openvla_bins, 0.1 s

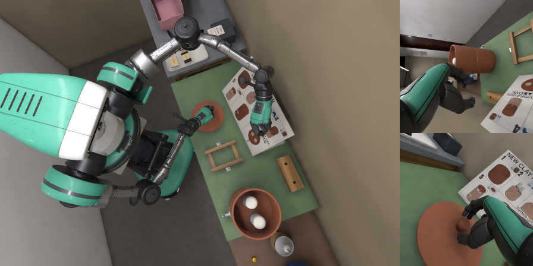R 39 -104 1202, 28 1 96, 61 -78 -17, 40, tips 15 19 124, 24 74 125, 6 74 125, -10 40 66, -21 39 59. L 262 -24 867, 55 50 67, 56 -82 15, 31, tips 15 -24 124, 24 -70 125, 7 -69 125, -10 -40 66, -22 -39 59. Base. Camera 1191, -9 -23 -97

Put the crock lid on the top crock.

129 128 130 128 128 128 90 128 129 128 128 127 128 128 127 128 128 128 128 128 128 128 128 128 128 128 128 128 82 128 128 128 128 128 128 128 128 128 128 128 128 128 128 128 128 128 128
